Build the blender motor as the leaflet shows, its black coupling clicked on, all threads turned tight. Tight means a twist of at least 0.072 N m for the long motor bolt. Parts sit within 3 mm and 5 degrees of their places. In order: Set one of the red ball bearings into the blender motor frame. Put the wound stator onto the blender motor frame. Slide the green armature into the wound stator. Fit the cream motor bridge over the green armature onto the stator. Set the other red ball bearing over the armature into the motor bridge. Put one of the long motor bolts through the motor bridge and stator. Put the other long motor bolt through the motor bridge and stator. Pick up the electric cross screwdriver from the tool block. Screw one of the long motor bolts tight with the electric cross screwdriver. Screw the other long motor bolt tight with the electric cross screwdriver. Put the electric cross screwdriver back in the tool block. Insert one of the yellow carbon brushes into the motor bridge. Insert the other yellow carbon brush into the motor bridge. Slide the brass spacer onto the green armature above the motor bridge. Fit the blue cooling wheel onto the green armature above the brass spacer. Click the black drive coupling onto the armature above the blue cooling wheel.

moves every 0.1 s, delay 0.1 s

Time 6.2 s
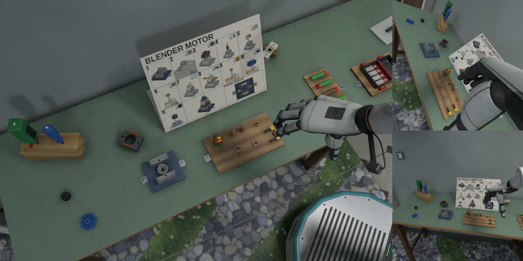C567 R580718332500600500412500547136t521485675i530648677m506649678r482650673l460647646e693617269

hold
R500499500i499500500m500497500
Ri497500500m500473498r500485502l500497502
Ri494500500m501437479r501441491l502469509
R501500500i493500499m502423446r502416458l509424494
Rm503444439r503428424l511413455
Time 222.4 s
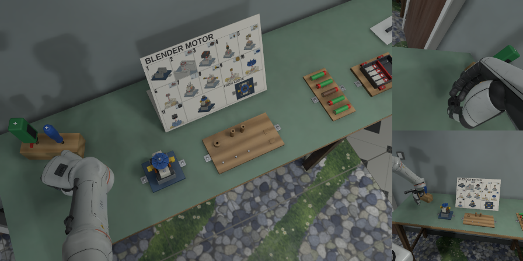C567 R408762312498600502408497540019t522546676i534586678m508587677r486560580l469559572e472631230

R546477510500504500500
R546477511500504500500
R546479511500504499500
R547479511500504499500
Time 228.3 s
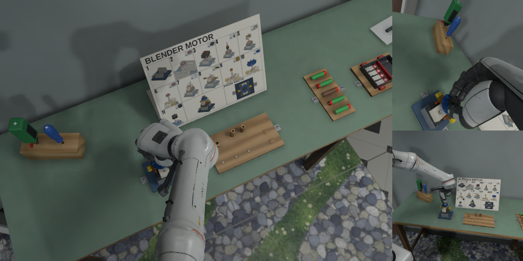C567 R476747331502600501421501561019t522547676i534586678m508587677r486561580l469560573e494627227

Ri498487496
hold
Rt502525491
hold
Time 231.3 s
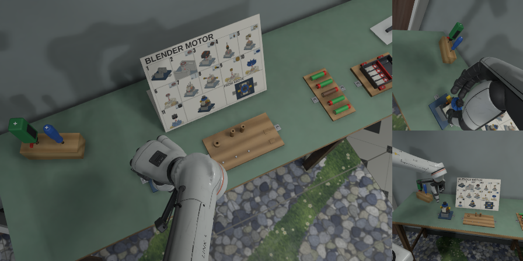C567 R478723308502600501421501561036t522537676i534595678m509596678r486558594l470556584e492617198

hold
hold
hold
hold
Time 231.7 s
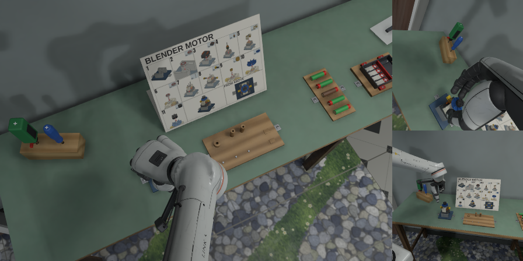C567 R478723308502600501421501561036t522537676i534595678m509596678r486558594l470556584e492617198

hold
hold
hold
hold
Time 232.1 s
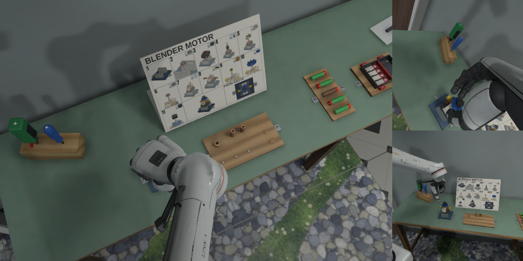C567 R478723309502600501421501561036t522537676i534595678m509596678r486558594l470556584e492617198

done
